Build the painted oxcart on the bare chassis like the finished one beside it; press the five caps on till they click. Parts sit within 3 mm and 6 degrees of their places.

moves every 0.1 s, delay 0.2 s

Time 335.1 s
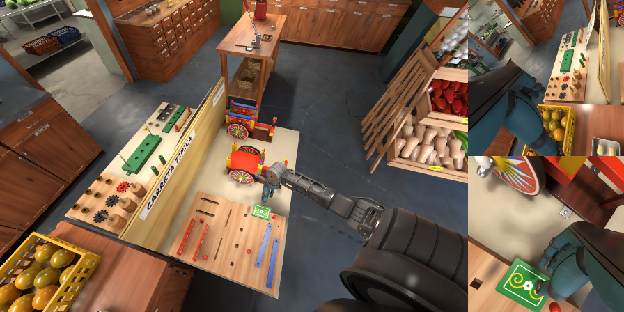C555 R543719335480569430521573566020t515529624i523563625m506564624r490540565e604634288 L387564202500600501533501406096t515512623i521394624m504394625r487393622e418577117 E452555

R501514503485501505500
R500514501488501504500
R500512500491501503500
R500507500
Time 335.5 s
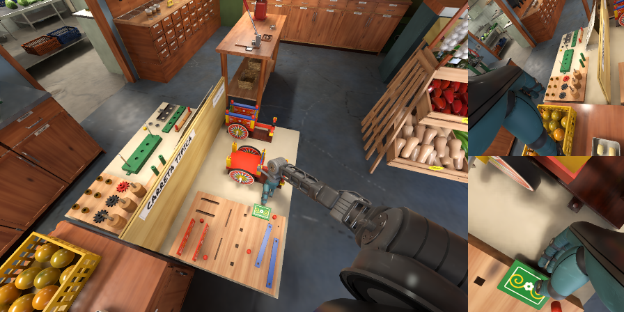C555 R543723336474551418517586549021t515529625i523565626m506564625r490540566e596636293 L387564202500600501533501406096t515512623i521394624m504394625r487393622e418577117 E452555

R500503500499500500500
hold
hold
R500502498500499500500
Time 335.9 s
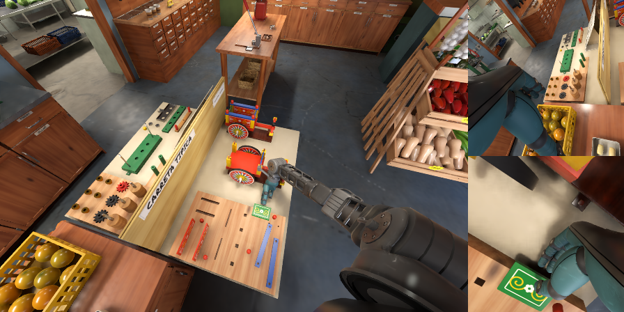C555 R543725336473545415515589543021t515529625i523565626m506564625r490540566e590636296 L387564202500600501533501406096t515512623i521394624m504394625r487393622e418577117 E452555

R499504495
R498505492500499500500
R498505491
R498505491
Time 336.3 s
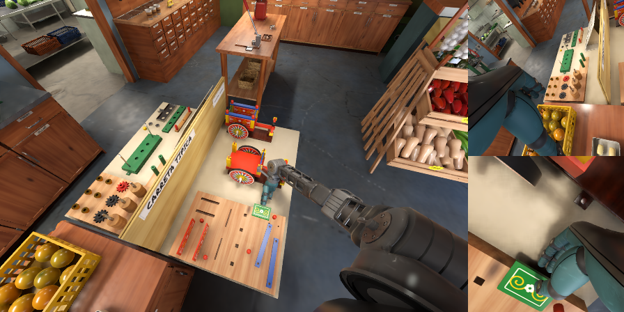C555 R543727334474545415515589543021t515529625i523565626m506564625r490540566e590637295 L387564202500600501533501406096t515512623i521394624m504394625r487393622e418577117 E452555

R497504492
R498503494
R499502496
R499501498
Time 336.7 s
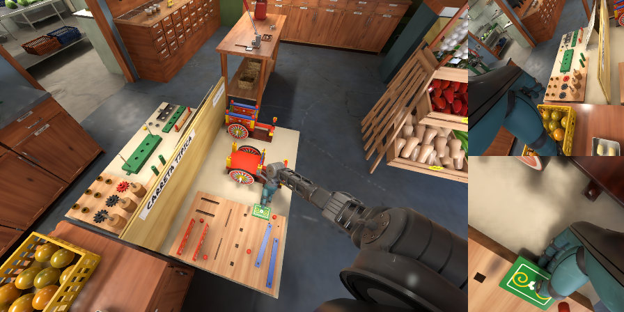C555 R542728331474545415515589543021t515529625i523565626m506564625r490540566e590638294 L387564202500600501533501406096t515512623i521394624m504394625r487393622e418577117 E452555

hold
hold
Rt500506500i500494500m500495500
hold
Rt500506500i500493500m500495500
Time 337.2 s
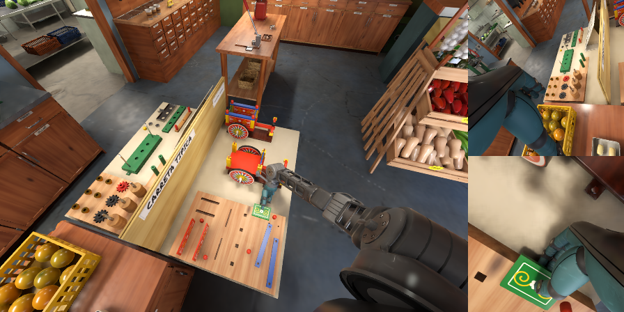C555 R542729331474546415515589543021t515529625i523565626m506564625r490540566e590638293 L387564202500600501533501406096t515512623i521394624m504394625r487393622e418577117 E452555

Rt500505500i500493500m500495500
Rt500505500i500493500m500495500
Rt500501500i500493500m500495500
Ri500498499m500494500
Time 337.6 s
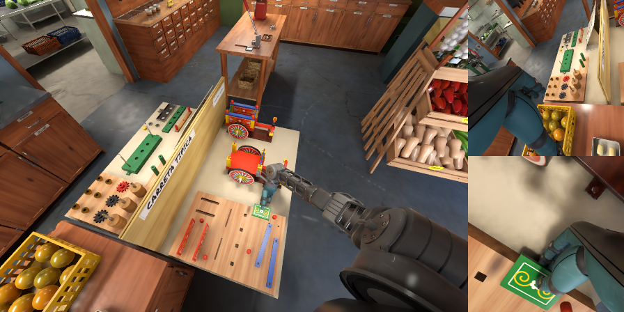C555 R541729330474545415515589543007t515535625i524556626m506557626r490540566e590638293 L387564202500600501533501406096t515512623i521394624m504394625r487393622e418577117 E452555

Rt500508498i499495498m500498499
Rt501518494i498493497m500496497r500500497
Rt502525490i497489496m500493495
Rt503525490i497488495m499491495r500500497
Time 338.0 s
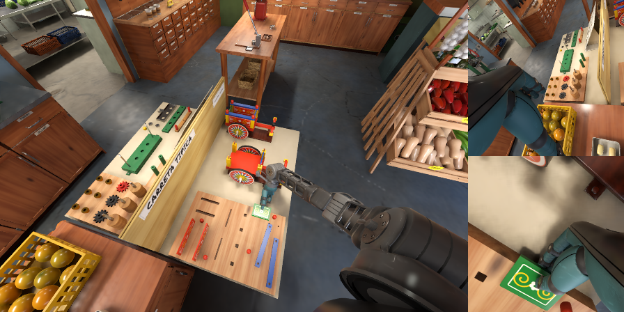C555 R541729330474545415515589543005t515534625i524554626m506554626r490540566e590638293 L387564202500600501533501406096t515512623i521394624m504394625r487393622e418577117 E452555

Rt503523491i497487495r500500497
Rr500500497
Rm500491495
Rr500501497
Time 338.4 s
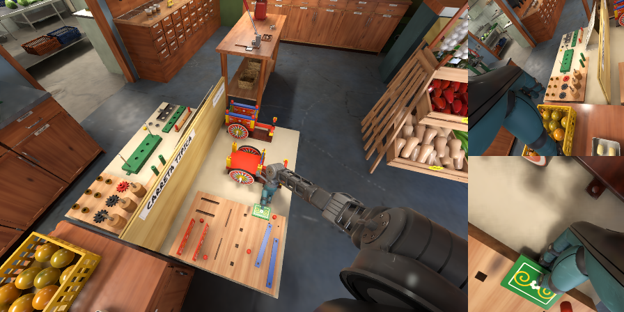C555 R541729330474545415515589543002t515537624i524554626m505554625r490540562e590638293 L387564202500600501533501406096t515512623i521394624m504394625r487393622e418577117 E452555

R500499500
R500497500
R501493500r500501498
R501490500
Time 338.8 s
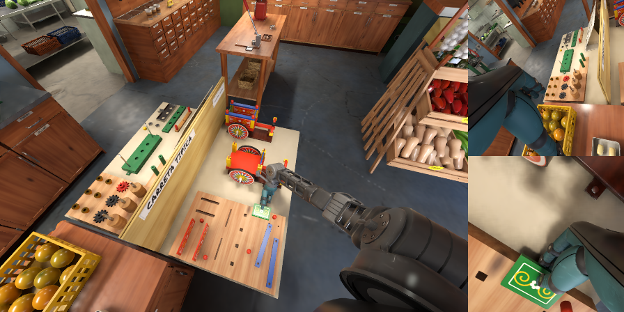C555 R541728330474545415515589543002t515537625i524553626m506554625r490541558e590638293 L387564202500600501533501406096t515512623i521394624m504394625r487393622e418577117 E452555

R500487500
R500485500r500501499
R500484500
R501485500
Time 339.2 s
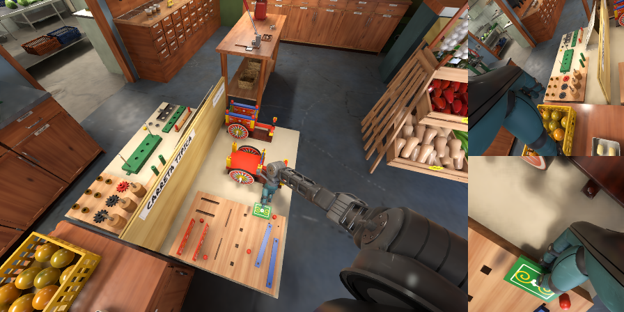C555 R541723330474545415515589543001t515537625i524552626m506554625r490542557e594637292 L387564202500600501533501406096t515512623i521394624m504394625r487393622e418577117 E452555

R500490500
R500496500
hold
hold
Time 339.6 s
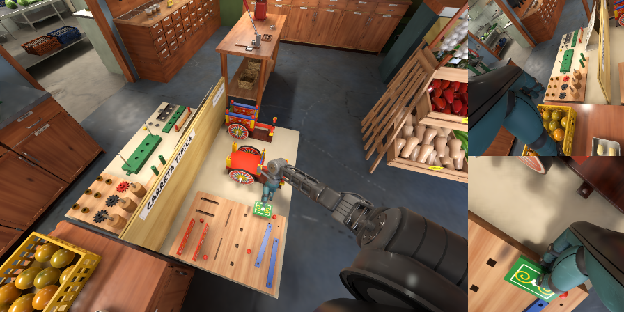C555 R542718330474546415515589543001t515537625i524552626m506554625r490543556e597636292 L387564202500600501533501406096t515512623i521394624m504394625r487393622e418577117 E452555

hold
R498487502503497500500
R495472506506493499500e514491505
R490461515510487498500e512487513
R484457521514482498500e506486519
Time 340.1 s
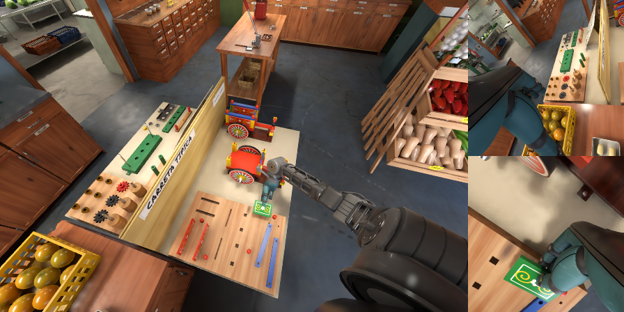C555 R541715331477548415513588546001t515537625i524552626m506554625r490543556e598636292 L387564201500600501533501406096t515512623i521394624m504394625r487393622e418577117 E452555

R481455523517480499500
R482457523518479500500
R482460522518479501500
R482462522518479502500
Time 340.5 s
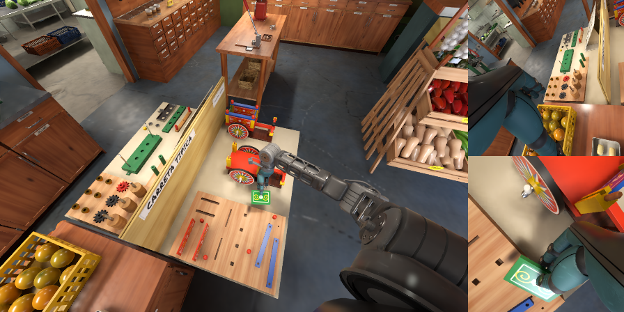C555 R534694342503569428497572569001t515537625i524552626m506554625r490543556e602628301 L387564202500600501533501406096t515512623i521394624m504394625r487393622e418577117 E452555

R482466523517478504500
R482470524517478506500
R481475526516479508500
R480480528516479509500
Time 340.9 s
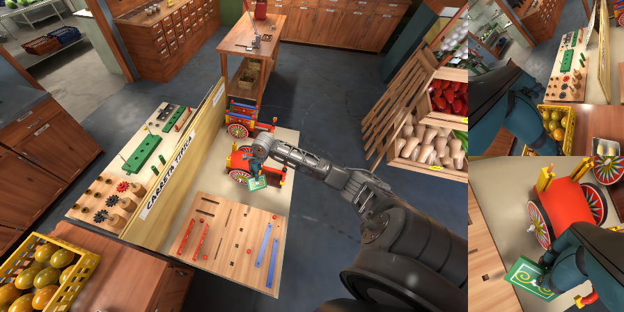C555 R528681351518584449473554580001t515537625i524552626m506554625r490543556e603623306 L387564202500600501533501406096t515512623i521394624m504394625r487393622e418577117 E452555

R479487531516479510500
R479493532515479511500
R478495534513479512500
R477495536513478514500t504524490m499493496
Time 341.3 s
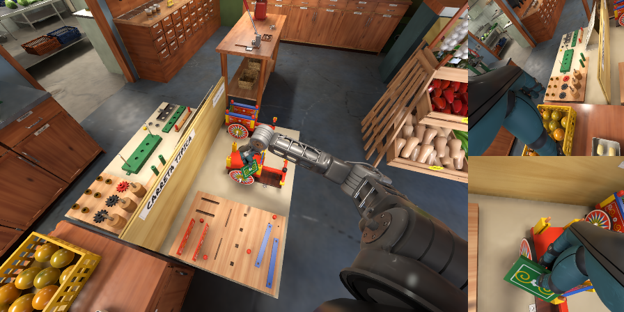C555 R518674367516597480438526574001t515537625i524552626m506554625r490543556e602620310 L387564202500600501533501406096t515512623i521394624m504394625r487393622e418577117 E452555

R476492538512478515500
R477489539510479515500
R477483539509481515500
R478482536507483514500
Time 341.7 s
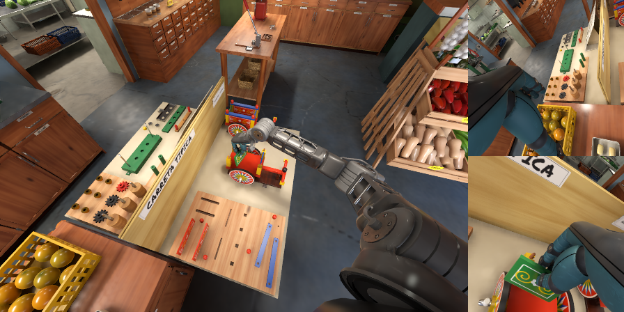C555 R507671384499600499414500552001t515537624i524552626m505554624r490543556e596619314 L387564202500600501533501406096t515512623i521394624m504394625r487393622e418577117 E452555

R484494526505487511500
R491507514503491507500
R497510505502496503500
hold
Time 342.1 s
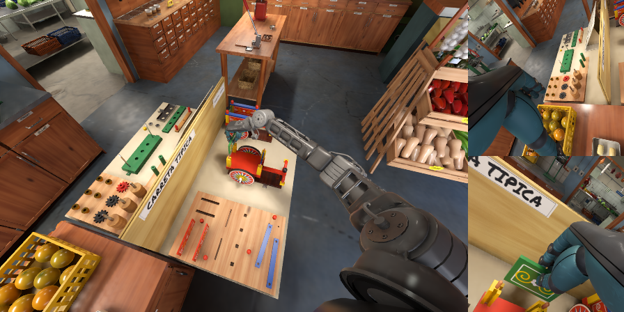C555 R499668395482598505407482533001t515537624i524553626m505554624r490543556e586620317 L387564202500600501533501406096t515512623i521394624m504394625r487393622e418577117 E452555

hold
R500500499500500500500
R500500500
R502501501
R503502501499501500500
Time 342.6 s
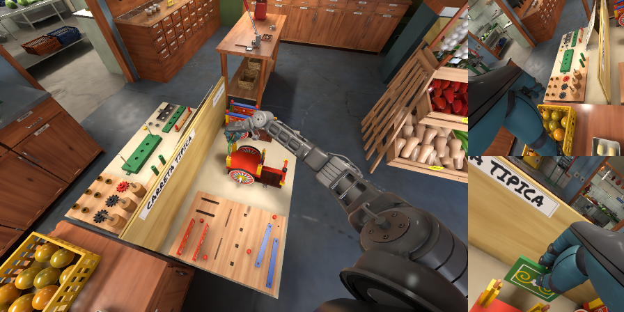C555 R499669396481598506407481532001t515537624i524553626m505554624r490543556e585621317 L387564202500600501533501406096t515512623i521394624m504394625r487393622e418577117 E452555

R502504501
R500506501
R499509500
R500511499
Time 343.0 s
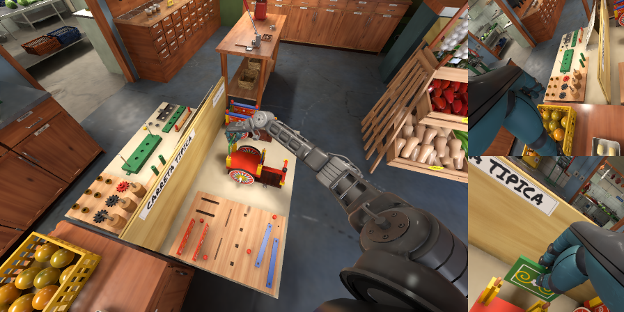C555 R500670396481598505408481533001t515537624i524553626m505554624r490543556e585621317 L387564202500600501533501406096t515512623i521394624m504394625r487393622e418577117 E452555

R500512500
R500511500
R500508500m500493497
R500507500
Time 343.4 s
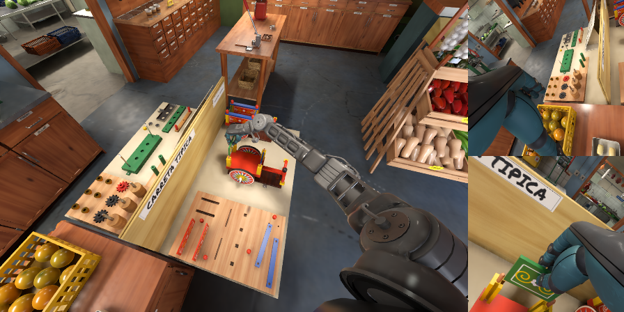C555 R500675396481598505408481533001t515537624i524553626m505554624r490543556e583623316 L387564202500600501533501406096t515512623i521394624m504394625r487393622e418577117 E452555

R500507500
R500506500
hold
hold
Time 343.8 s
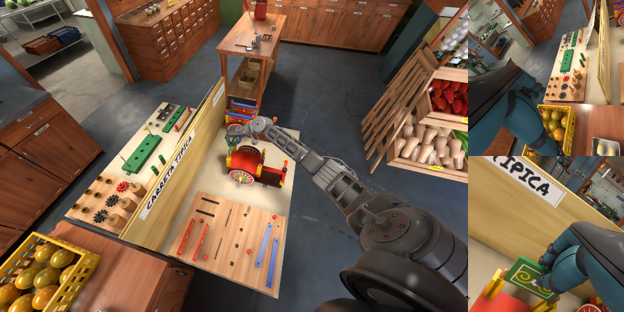C555 R500677396481598505408481533001t515538624i524553626m506554625r490543556e582623316 L387564202500600501533501406096t515512623i521394624m504394625r487393622e418577117 E452555

hold
R500508500500500499500
R500517501
R500524500
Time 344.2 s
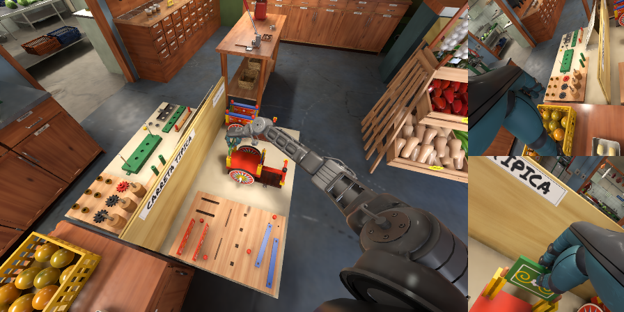C555 R500679397482598505408481533001t515538624i524553626m506554625r490543556e581624316 L387564202500600501533501406096t515512623i521394624m504394625r487393622e418577117 E452555

R500525500500501500500
R500523500
R500519500
R500513500
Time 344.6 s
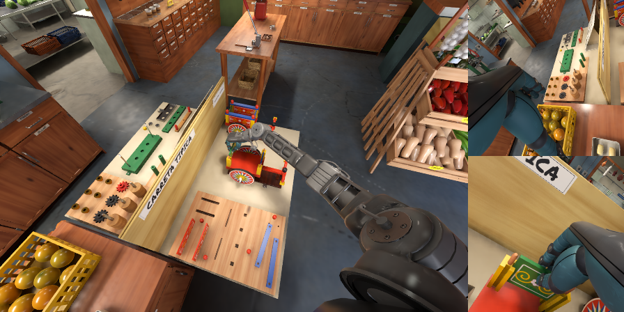C555 R500690397482598505408482534001t515538624i524553626m506554625r490543556e577626315 L387564202500600501533501406096t515512623i521394624m504394625r487393622e418577117 E452555

R500508500
hold
R500501501
hold
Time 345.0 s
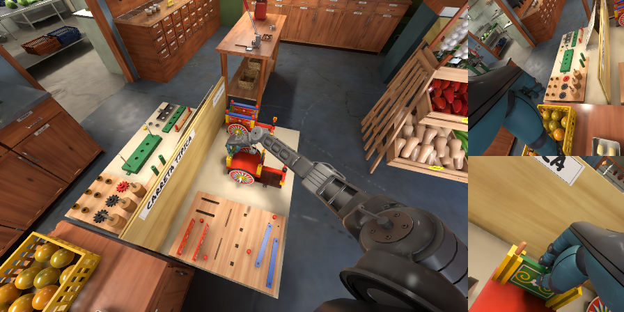C555 R500694397482598505408482534001t515538624i524553626m506554625r490543556e575627314 L387564202500600501533501406096t515512623i521394624m504394625r487393622e418577117 E452555

hold
Rt503518494i498491497m500494498
Rt501506498i499497499m500498499
Rt500499500i500501500m500501500
Rt500497500i500503500m500503500
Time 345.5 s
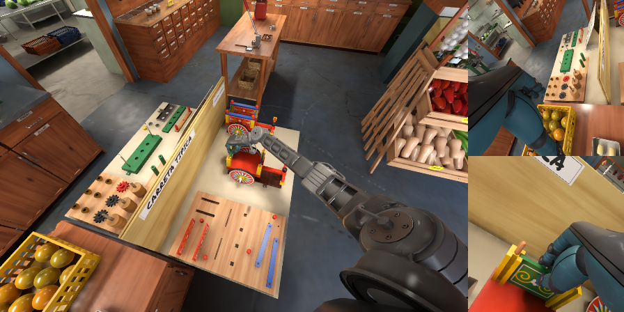C555 R500694397482598505408482534001t515538624i525553626m506555625r490543556e574626314 L387564202500600501533501406096t515512623i521394624m504394625r487393622e418577117 E452555

Rt500495500i500505500m500505500
Rt500485500i501519500m500516500r500498504
R500499500t500488500i499515499m500512500r500497506
Rt500492500i499510499r500497507
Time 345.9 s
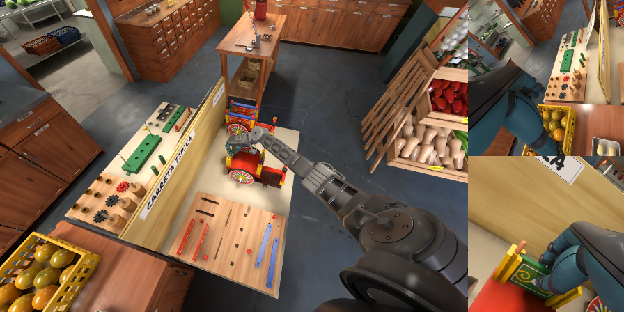C555 R500694397482598505408482534010t515534625i524557626m506559625r490543556e574626314 L387564202500600501533501406096t515512623i521394624m504394625r487393622e418577117 E452555

Rr500499506
hold
hold
Rt500501500
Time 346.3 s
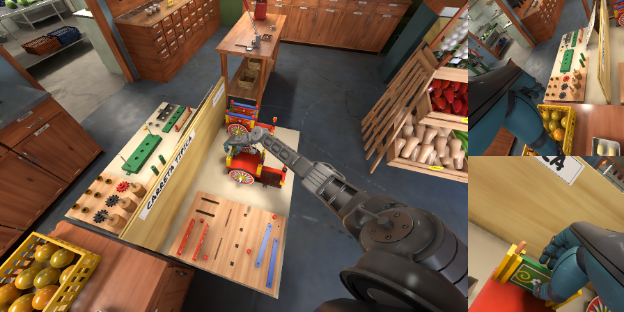C555 R500694397482598505408482534032t515523625i524570625m506570625r490540564e574626314 L387564202500600501533501406096t515512623i521394624m504394625r487393622e418577117 E452555

R500498500
R502486499
R504474497
R498469487500499499500
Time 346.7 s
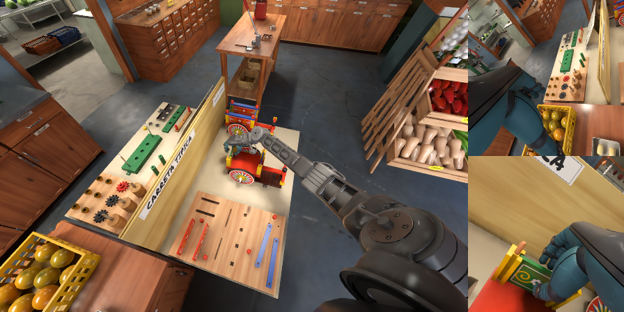C555 R500693397482598505408482534031t515524625i524570625m506570625r490540565e575626314 L387564202500600501533501406096t515512623i521394624m504394625r487393622e418577117 E452555

R489472473499499499500r500500501
R480483459499500498500
R474493451499500498500
R471499447499499498500
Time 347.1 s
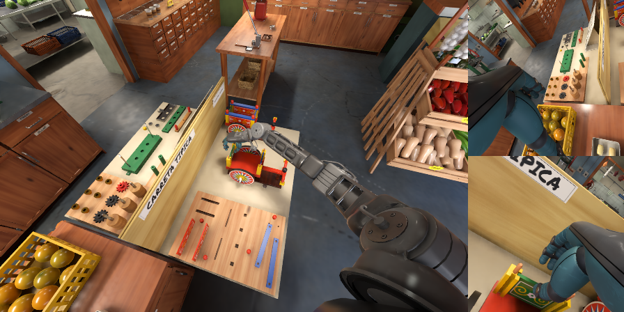C555 R498681391483598505407483533031t515524625i524570625m506570625r490540566e584625313 L387564202500600501533501406096t515512623i521394624m504394625r487393622e418577117 E452555

R471500447499499498500
R471500447499499498500
R471500447499499498500
R471500448499499498500
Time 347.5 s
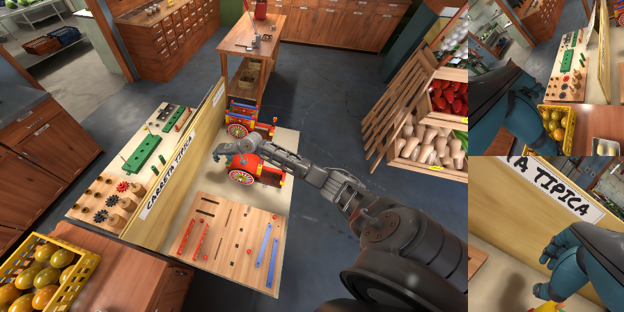C555 R485680366487599504406487533031t515524625i524570625m506570625r490540566e588630307 L387564202500600501533501406096t515512623i521394624m504394625r487393622e418577117 E452555

R471500448499499497500
R471500447499500497500
R471501447499500497500
R472506448499499497500
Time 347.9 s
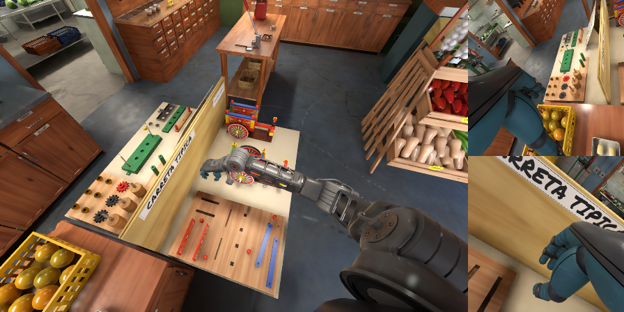C555 R474680346490600503406490532031t515524625i524570625m506570625r490540566e584635302 L387564202500600501533501406096t515512623i521394624m504394625r487393622e418577117 E452555

R472511450499499498500
R472519451499499498500
R474526452499499498500
R476532456499499498500
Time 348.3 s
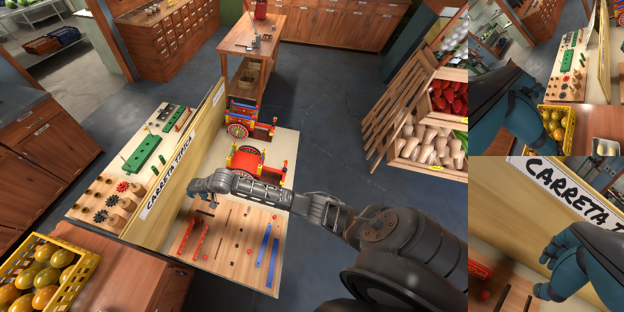C555 R461684320495600501405495531031t515524625i524570625m506570625r490540566e573643291 L387564202500600501533501406096t515512623i521394624m504394625r487393622e418577117 E452555

R478536459499499498500
R479537462500500498500
R481536465500500498500e480502489
R488532477e486497504
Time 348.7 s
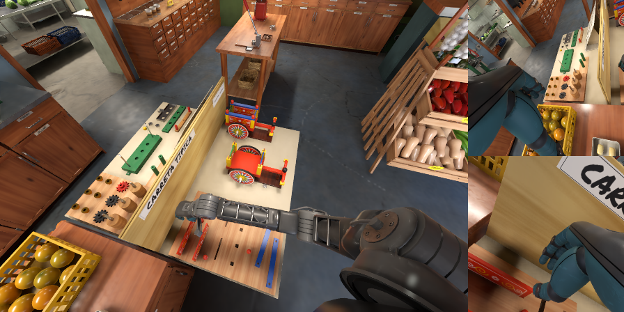C555 R451696303498600500405498530031t515524625i524570625m506570625r490540566e565646283 L387564202500600501533501406096t515512623i521394624m504394625r487393622e418577117 E452555

R495526492e492496510
R499515497
R500505499
R500500500
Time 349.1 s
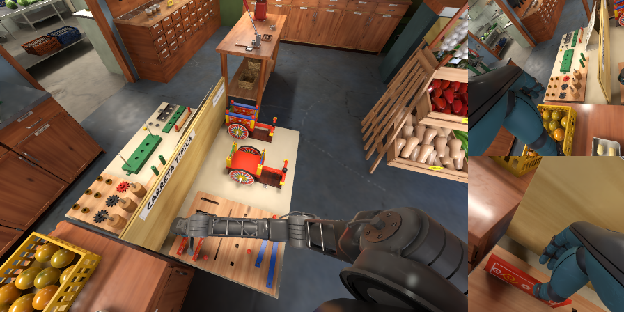C555 R446710293500600500405500530031t515524625i524570625m506570625r490540566e558646282 L387564202500600501533501406096t515512623i521394624m504394625r487393622e418577117 E452555

hold
R500500500t500506500i500495500m500495500
R501503500500499499500
R502507501t500506500i500495500m500495500
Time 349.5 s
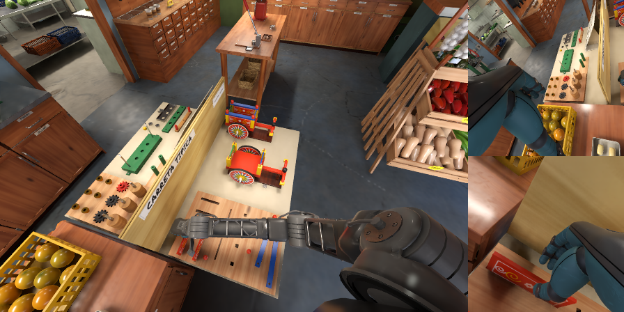C555 R446711293500600500405500530029t515525625i524569625m506569625r490540566e558646282 L387564202500600501533501406096t515512623i521394624m504394625r487393622e418577117 E452555

R501511501t500505500i500495500m500495500
R501513500t500504500i500495500m500495500
R500510499t500505500i500495500m500495500
R500507500t500505500i500495500m500495500
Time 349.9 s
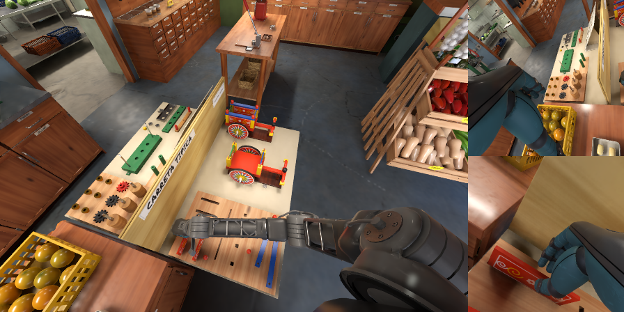C555 R446715293500600500404500530017t515531625i524563626m506563625r490540566e558646282 L387564202500600501533501406096t515512623i521394624m504394625r487393622e418577117 E452555

R500504500t500505500i500495500m500495500
R500502500t500505500i500494500m500495500
Rt500505500i500494500m500495500
R500501500t500501500i500494500m500500499
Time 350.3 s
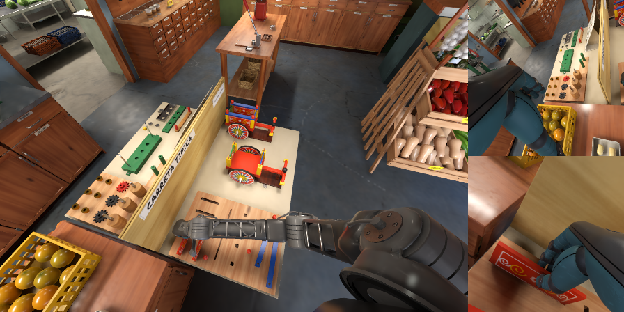C555 R446717293500600500404500529005t515537625i524557626m506557626r490540566e557646281 L387564202500600501533501406096t515512623i521394624m504394625r487393622e418577117 E452555

Rt500508497i499497498m500497498r500500499
Rt501516494i498495497m500494497r500500497
Rt502522491i498492495m499492496
Rt502519492i498491496r500500497
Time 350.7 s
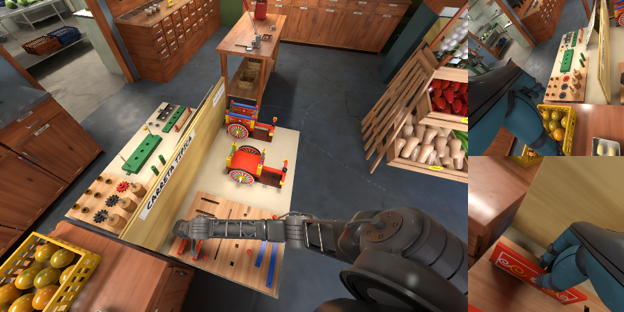C555 R446718293500600500404500530002t515538625i524555626m506555625r490540565e557646281 L387564202500600501533501406096t515512623i521394624m504394625r487393622e418577117 E452555

R500497500m499491496r500500497
R501486501500501500500i498490496r500500497
R504474505500503500500r500500497
R513468519500507500500
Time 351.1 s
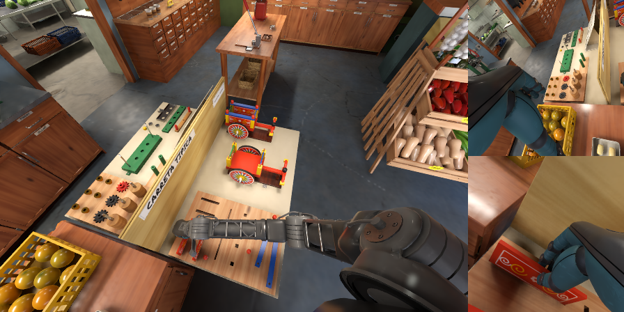C555 R446717293500600500405500530001t515539624i524555625m506555625r490540562e557646281 L387564202500600501533501406096t515512623i521394624m504394625r487393622e418577117 E452555

R523467533499511500500r500501497
R529469541500514500500
R530470542500516500500
R530470542500517499500t503519493r500501498e522495510
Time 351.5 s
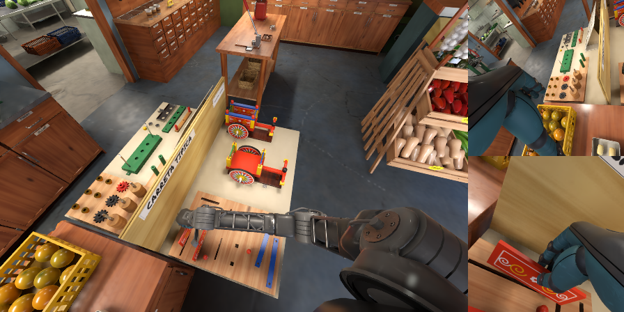C555 R454703303500600499409500541001t515539624i525555625m506555625r490541558e564646284 L387564202500600501533501406096t515512623i521394624m504394625r487393622e418577117 E452555

R530470543500518499500
R530471543500519500500
R530471542500520500500r500501499
R530470543500521499500
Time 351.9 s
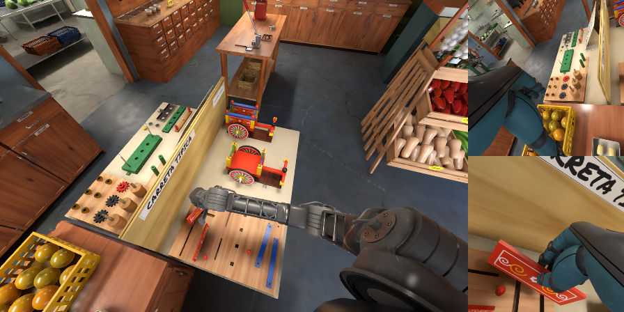C555 R467690321500600500423500564001t515539624i525555625m506555625r490542556e574644288 L387564202500600501533501406096t515512623i521394624m504394625r487393622e418577117 E452555

R530470543500521499500
R530471543501521500500
R530472543501522500500
R531475544500522499500e500495512
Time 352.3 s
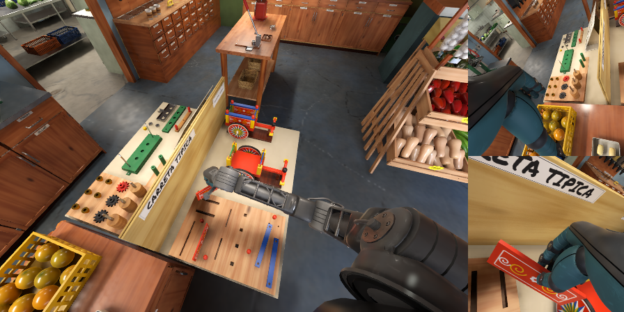C555 R482675343500600500450500587001t515539624i525555625m506555625r490543555e579642291 L387564202500600501533501406096t515512623i521394624m504394625r487393622e418577117 E452555

R532478545500521499500
R534483547500520499500
R534488547500520500500
R534493549501520500500
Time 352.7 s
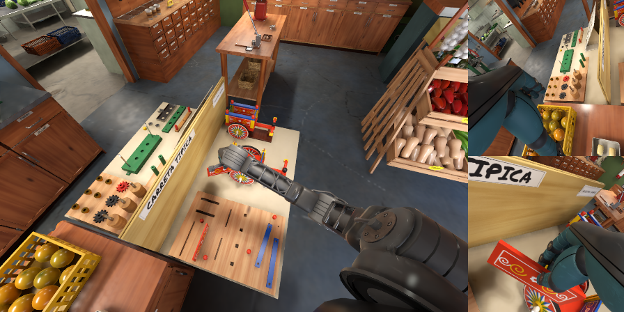C555 R494666360500600500476500597001t515539624i525555625m506555625r490543555e579640295 L387564202500600501533501406096t515512623i521394624m504394625r487393622e418577117 E452555

R534497549501519499500
R534499549500518499500e496490516
R534500549500517500500e497489517
R533500547501514500500
